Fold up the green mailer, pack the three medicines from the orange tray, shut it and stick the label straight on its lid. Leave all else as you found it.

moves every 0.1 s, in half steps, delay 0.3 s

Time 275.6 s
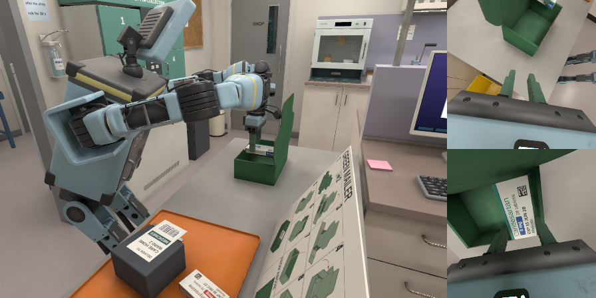C523 R529598482499600500460499408053e485539419 L549584558498578437400502506026e476557610

R524564551
R514586525
R506594507501500498500
R503580499
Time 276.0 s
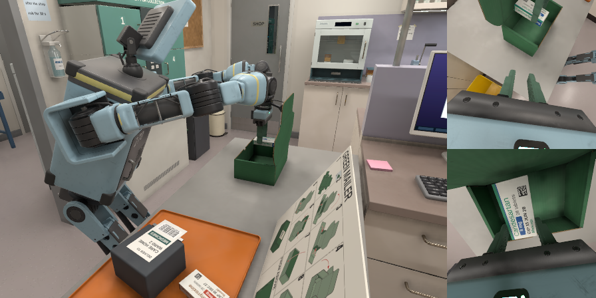C523 R538600503499600500460499408053e486544445 L549584558498578437400502506026e476557610

R501562498
R500534500
hold
hold
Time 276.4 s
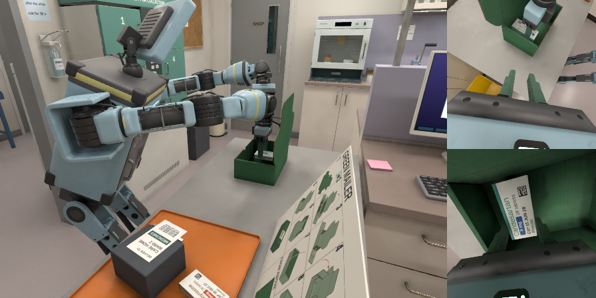C523 R540618506500600500460500408053e487555450 L549584558498578437400502506026e476557610

R501500498
hold
hold
hold
hold
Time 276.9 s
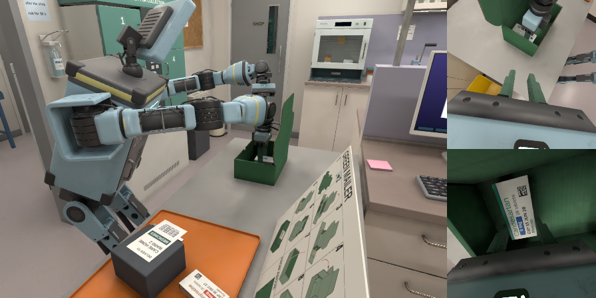C523 R540623506500600500460500408053e487557450 L549584558498578437400502506026e476557610

hold
R502500501500500500516
hold
R499500502
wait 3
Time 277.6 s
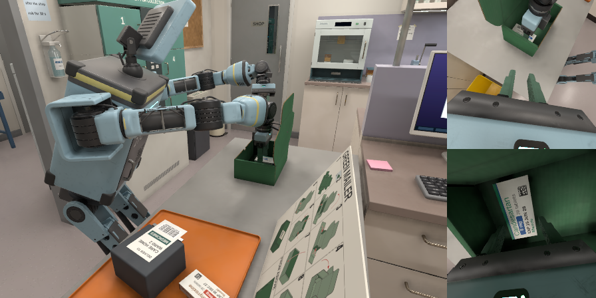C523 R540623506500600500460500408069e487558450 L549584558498578437400502506026e476557610

R500452500
R499404497500500500503
R494388487
R485406473
R474444443e500446421
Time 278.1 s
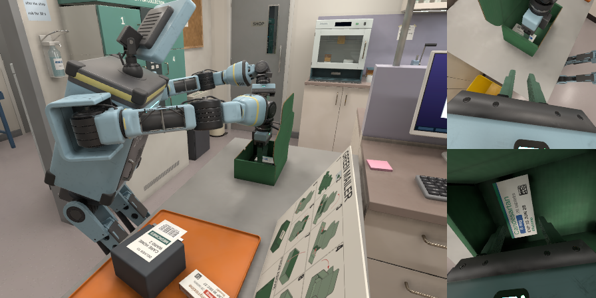C523 R540620506500600500460500408069e487556450 L549584558498578437400502506026e476557610

R462480418e499458389
R454498400e493474371
R450498394
R449500391
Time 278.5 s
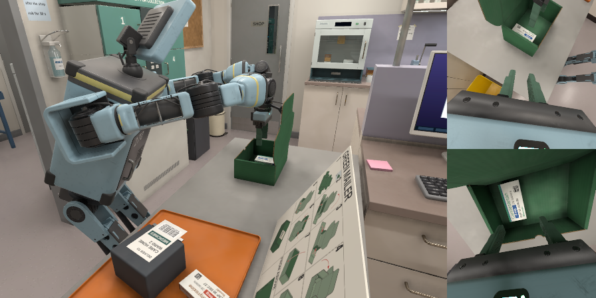C523 R537600500501600500460500408072e486543441 L549584558498578437400502506026e476557610

R448504389
R448500389
R448500389e449494391
R449502389e443496400
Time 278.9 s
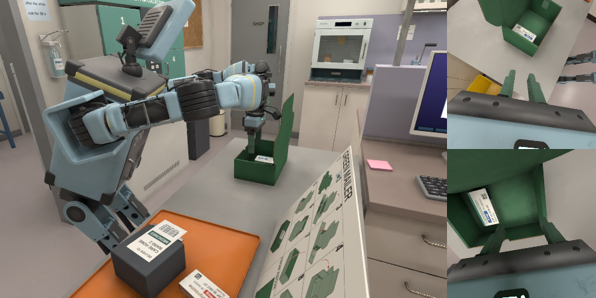C523 R526599475501600500460500408072e481538407 L549584558498578437400502506026e476557610

R449502389
R449502389
R452502388501500503500
R455502387e419518419
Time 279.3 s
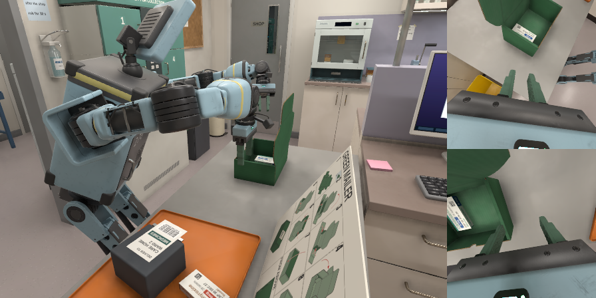C523 R516599454501600500460501408072e472537389 L549584558498578437400502506026e476557610

R459504387e418520429
R459504387e415524436
R459506387e411532441
R461504387e410532449
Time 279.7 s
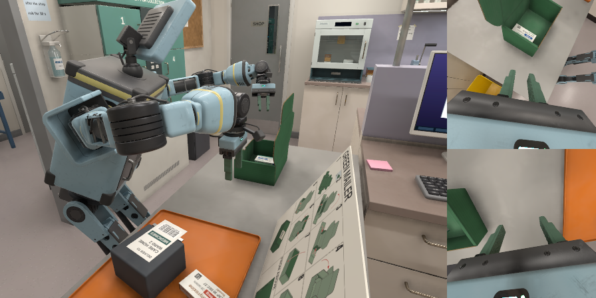C523 R506599430501600501460501408072e456541370 L549584558498578437400502506026e476557610

R462506385e411532458
R461504387
R461506387
R462504385
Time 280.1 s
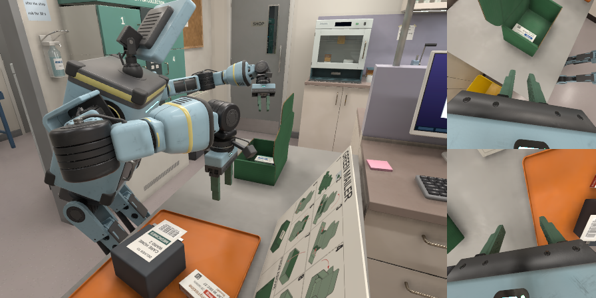C523 R498600406500600501460501408072e437547357 L549584558498578437400502506026e476557610

R462504385
R461504387
R461504387
R462504385
